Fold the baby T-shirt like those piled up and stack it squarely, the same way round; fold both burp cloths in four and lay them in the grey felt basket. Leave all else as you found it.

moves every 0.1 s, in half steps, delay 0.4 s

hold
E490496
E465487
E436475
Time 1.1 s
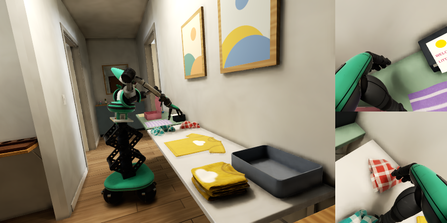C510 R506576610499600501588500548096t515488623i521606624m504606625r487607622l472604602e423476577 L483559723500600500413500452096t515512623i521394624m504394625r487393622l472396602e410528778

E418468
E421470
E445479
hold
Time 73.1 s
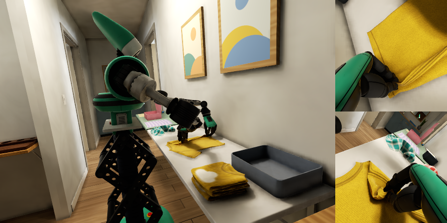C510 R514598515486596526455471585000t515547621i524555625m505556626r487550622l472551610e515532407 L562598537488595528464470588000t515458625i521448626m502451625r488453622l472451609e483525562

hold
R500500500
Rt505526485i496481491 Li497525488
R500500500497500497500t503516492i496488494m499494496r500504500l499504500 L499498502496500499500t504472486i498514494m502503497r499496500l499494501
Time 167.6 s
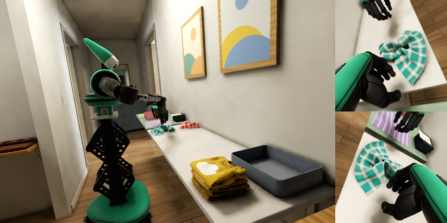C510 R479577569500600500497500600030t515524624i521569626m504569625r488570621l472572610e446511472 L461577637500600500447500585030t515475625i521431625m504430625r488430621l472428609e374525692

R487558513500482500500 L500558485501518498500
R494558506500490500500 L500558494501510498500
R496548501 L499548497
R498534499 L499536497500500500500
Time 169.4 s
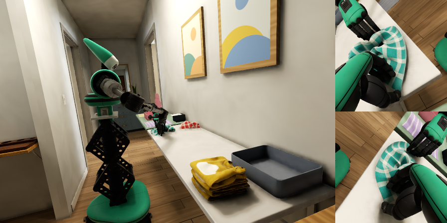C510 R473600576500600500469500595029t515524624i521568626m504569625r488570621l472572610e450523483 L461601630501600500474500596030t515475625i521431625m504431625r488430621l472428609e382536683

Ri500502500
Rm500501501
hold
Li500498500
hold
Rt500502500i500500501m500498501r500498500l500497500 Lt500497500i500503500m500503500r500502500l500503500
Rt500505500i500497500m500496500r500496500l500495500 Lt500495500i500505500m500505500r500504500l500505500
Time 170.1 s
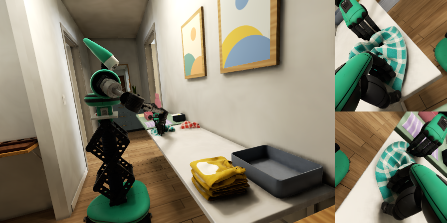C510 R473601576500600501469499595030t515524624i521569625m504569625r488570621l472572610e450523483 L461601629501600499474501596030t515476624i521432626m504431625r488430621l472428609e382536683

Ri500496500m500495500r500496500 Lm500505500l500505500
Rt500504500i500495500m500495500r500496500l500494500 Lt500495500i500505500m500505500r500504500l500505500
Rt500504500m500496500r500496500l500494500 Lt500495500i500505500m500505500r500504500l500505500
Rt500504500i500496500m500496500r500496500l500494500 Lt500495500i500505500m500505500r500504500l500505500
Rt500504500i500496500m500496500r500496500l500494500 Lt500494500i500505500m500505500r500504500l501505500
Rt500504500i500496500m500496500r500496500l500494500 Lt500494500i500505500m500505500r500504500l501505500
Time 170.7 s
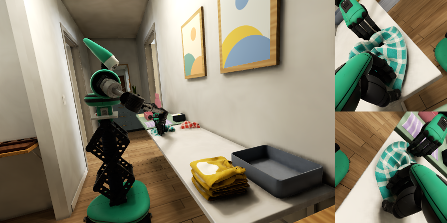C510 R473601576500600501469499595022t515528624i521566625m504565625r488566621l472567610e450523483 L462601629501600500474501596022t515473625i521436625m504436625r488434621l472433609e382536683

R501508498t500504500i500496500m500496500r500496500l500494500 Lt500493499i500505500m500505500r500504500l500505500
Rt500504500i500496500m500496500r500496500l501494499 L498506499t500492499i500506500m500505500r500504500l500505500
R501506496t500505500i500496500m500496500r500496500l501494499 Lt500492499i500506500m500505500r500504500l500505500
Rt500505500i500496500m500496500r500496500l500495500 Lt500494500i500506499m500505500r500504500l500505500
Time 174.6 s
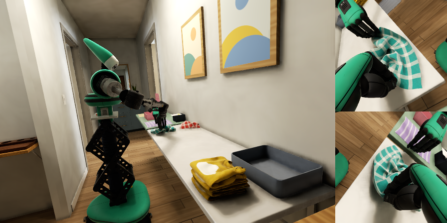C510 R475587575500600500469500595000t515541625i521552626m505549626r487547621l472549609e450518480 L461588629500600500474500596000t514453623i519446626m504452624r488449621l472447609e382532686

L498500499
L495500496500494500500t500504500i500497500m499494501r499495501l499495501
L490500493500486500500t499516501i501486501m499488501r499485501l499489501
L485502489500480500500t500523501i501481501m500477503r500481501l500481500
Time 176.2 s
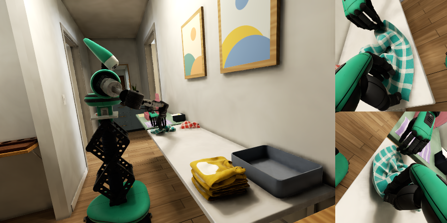C510 R475587575500600500469500595000t515541625i521552626m505549626r487547621l472549609e450518480 L455593624500600500446500584038t515480624i521427626m504427625r488427622l473425609e373533687

L500512500
hold
hold
hold
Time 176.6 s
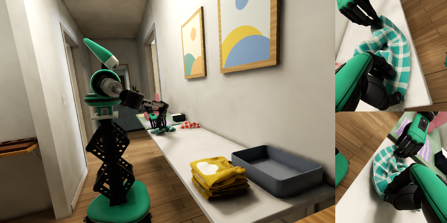C510 R475587575500600500469500595000t515541625i521552626m505549626r487547621l472549609e450518480 L455598623500600500445500584036t515479624i521428625m504428625r488427622l473425609e373535686

L500502500
L500504500
L498506499
L498508499
L500508500
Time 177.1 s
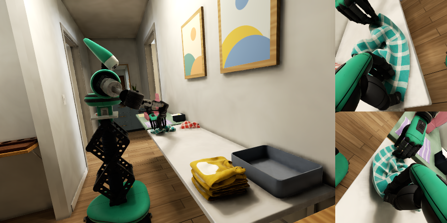C510 R475587575500600500469500595000t515541625i521552626m505549626r487547621l472549609e450518480 L455600623500600500445500584036t515479624i521428625m504428625r488427622l473425609e373536686

Lr500502500l500502500
Lt501495500i500502500m500501500r500506500l500506500
R502500501 Lt501490499i500504500m500503500
Lt501487498i500506499m500503499
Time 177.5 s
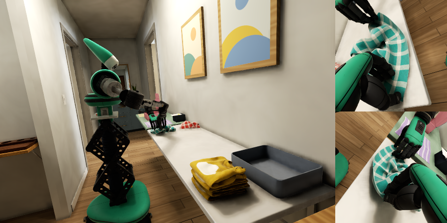C510 R475587575500600500469500595000t515541625i521552626m505549626r487547621l472549609e450518480 L455601623500600500445500584036t515479624i521428625m504428625r488427622l473425609e373536685

Lt501491498m500503499r500503500l500503500
Lt500498500i500503500m500502500r500503500l500503500
Lt500503501i500500501
Lt500504502r500502500l500502500
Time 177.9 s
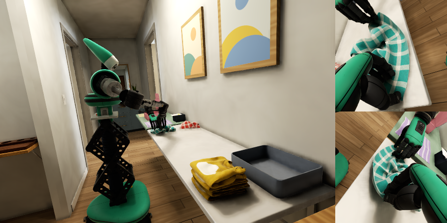C510 R475587575500600500469500595000t515541625i521552626m505549626r487547621l472549609e450518480 L455601623500600500445500584032t515476624i521430625m504429625r488432622l472430609e373536685

Lm500501500r500502500l500502500
Lt500503501r500502500l500502500
Lt500494499i500504499m500504500r500502500l500502500
Lt502481494i500511497m500507498
Lt503469487i500518494m501510497r500501500l500501500
L497506501t503472486i499517494m501509497r500502500l500502500
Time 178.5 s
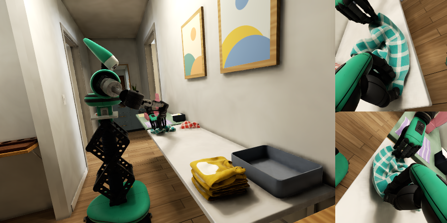C510 R475587575500600500469500595000t515541625i521552626m505549626r487547621l472549609e450518480 L455601623500600500445501584021t516469623i521434625m504433625r488437622l472435609e373536685

Lt503480489i499514495m500507498r500503500l500503500
L497506501t503480490i499515495m500505499r500504500l500504500
L499508502t503480489i500517494m500504499r500504500l500504500
Lt504479489m500504499r500503500
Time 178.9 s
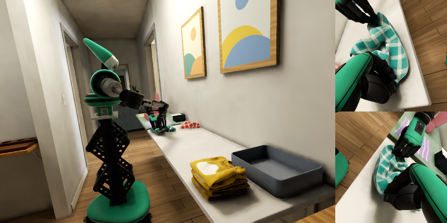C510 R475587575500600500469500595000t515541625i521552626m505549626r487547621l472549609e450518480 L455601623500600500445500584000t516455619i521441623m504442622r488438621l472436609e373536685

L499508502t503478488i499518493m500505499r500503500l500503500
Lt503477488
Li499519493r500502500l500502500
L499506502t504477487i501520493m500503499r500502500l501502500
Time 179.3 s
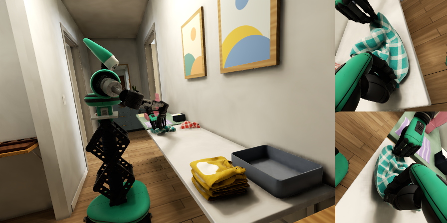C510 R475587575500600500469500595000t515541625i521552626m505549626r487547621l472549609e450518480 L455601623500600499445501584000t516454619i521441624m504447621r488443622l472441609e373536685

Lt504476486i501521492r500502500
L497508501t504477487i499521492m500504499r500502500l500502500
Lt504484491r500502500l500502500
L497504501t503488494i496509497m501505499r500502500l500502500
L500500500t499520511i497491505m500496504
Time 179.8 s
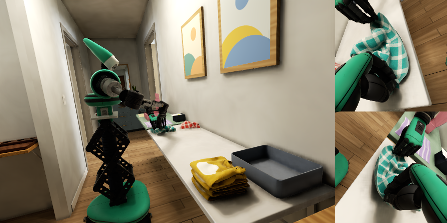C510 R475587575500600500469500595000t515541625i521552626m505549626r487547621l472549609e450518480 L455601623501600499445501584000t515453620i521441625m504450621r488446622l472444609e373536685

Lt499517510i497495504m500499504r500504500l500504500
Lt500514509i498498503m500501503l500504500
Lt501512507i499501501m500503501
L499506502t501511506i499504500
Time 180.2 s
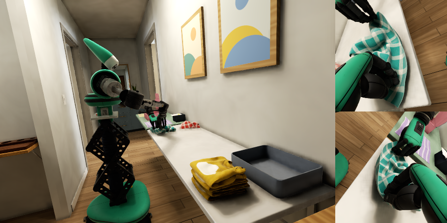C510 R475587575500600500469500595000t515541625i521552626m505549626r487547621l472549609e450518480 L455602623500600500445500584000t516440614i524453621m504451622r488449621l472446609e373536685

Lt501509504i499504498
Lt503497498i498512495m501505497
Lt505483489i496520491m502509495
Lt506476484i496524488m502511494
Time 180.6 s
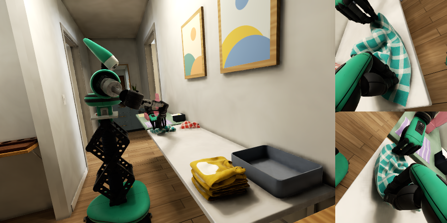C510 R475587575500600500469500595000t515541625i521552626m505549626r487547621l472549609e450518480 L455601623500600500445500584000t514443620i522448626m504452625r488452621l472450609e373536685

Lt505477485
Li495521489
hold
hold
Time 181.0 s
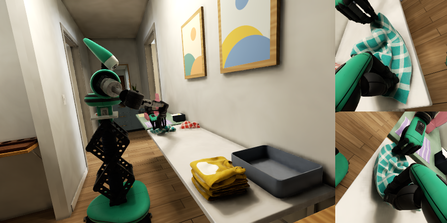C510 R475587575500600500469500595000t515541625i521552626m505549626r487547621l472549609e450518480 L456601623500600500445500584000t515443619i523449626m505453625r488453621l472451609e373536685

hold
hold
hold
hold
hold
hold
hold
Lt507480487
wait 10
L497496501500500500500t506481487i497518491
L497488501498500499500t505495496i499507496m501499498r499493501l498493502
L499484502t503521505i500488501m500484501r498482501l498484502
L500486500t502537507i500478501m500474502r499477501l500478500
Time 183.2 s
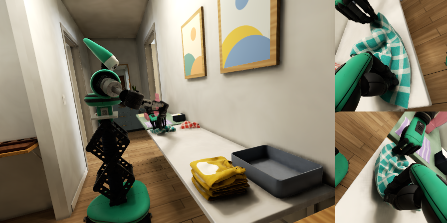C510 R475587575500600500469500595000t515541625i521552626m505549626r487547621l472549609e450518480 L455601623500600500445500584000t513441618i521453624m503455624r488453621l472451609e373536685

L500490500499500497500i499477502m500478503r501484500l501483499
L500490500t501536509i500479503m499482503r501491499l501492499
L500490500t501520503i499488501m501492500r501495499l501494499
L500490500498500499500
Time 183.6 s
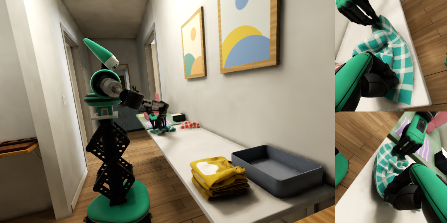C510 R475587575500600500469500595000t515541625i521552626m505549626r487547621l472549609e450518480 L455599623500600499445501584000t514442616i522450624m503450623r487441622l470440611e372535686

L500490500r500498500
L497490501498500499500
L498490499
L498492499498500499500
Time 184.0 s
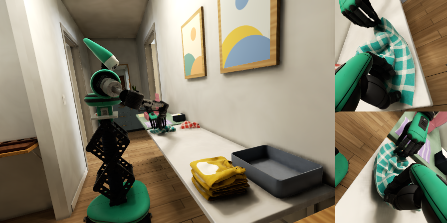C510 R475587575500600500469500595000t515541625i521552626m505549626r487547621l472549609e450518480 L455597623501600498445502584035t515478625i521428626m503428625r488427621l472426609e372535686

L500492500
L500492500498500499500
L500494500
hold
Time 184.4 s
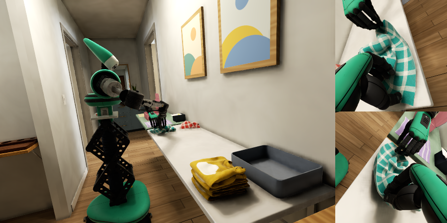C510 R475587575500600500469500595000t515541625i521552626m505549626r487547621l472549609e450518480 L455595623502600497445504584038t515480624i521427626m504427625r488426621l472424609e371534687

hold
L496502501500496500500
L491506503501490498500
L486512504501486498500
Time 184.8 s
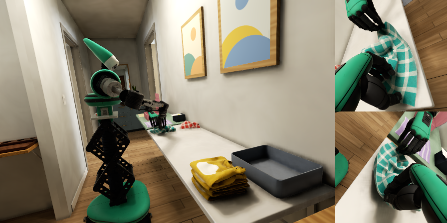C510 R475587575500600500469500595000t515541625i521552626m505549626r487547621l472549609e450518480 L455594623502600496445505584038t515480625i521427626m504427625r488426621l472424609e371533688

L487516502500486500500
L491520501500490500500
L497520501
L500518500
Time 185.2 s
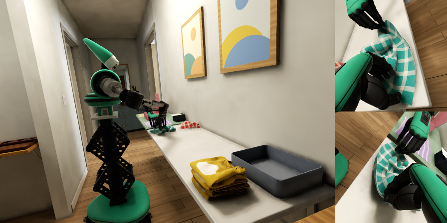C510 R475587575500600500469500595000t515541625i521552626m505549626r487547621l472549609e450518480 L454595624503600496441505581038t515480625i521427626m504427625r488426621l472424609e369533688

L500512500
L500506500
hold
hold
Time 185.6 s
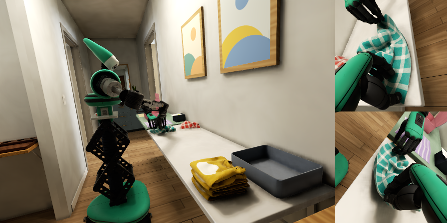C510 R475587575500600500469500595000t515541625i521552626m505549626r487547621l472549609e450518480 L452599624504600496437505577038t515480625i521427626m504427625r488426621l472424609e367533688

hold
L500502500
L500506500
L498508499
L498510499
hold
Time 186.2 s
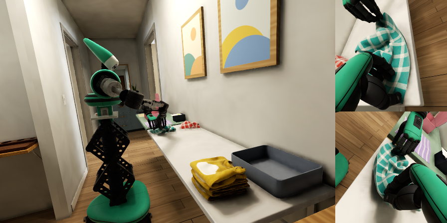C510 R475587575500600500469500595000t515541625i521552626m505549626r487547621l472549609e450518480 L452600624504600496437505577038t515480625i521427626m504427625r488426621l472424609e367534687

L500508500
L500506500t501499500
hold
hold
